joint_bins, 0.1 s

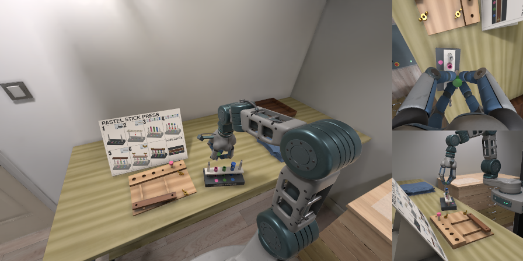R joints 67 -73 0 113 3 54 59, 493 -126 176, 21 -1 -98, 55 -82 13, 16, tips 0 -18 157, 17 0 157, 0 17 157, -18 0 157. Torso joints 539. Base. Camera 22 136 724, 75 -24 -61, -31 -95 0

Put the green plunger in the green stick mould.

126 137 136 121 124 139 127 2 128 128 128 128 128 128 128 128 128 128 128 128 128 128 128 128
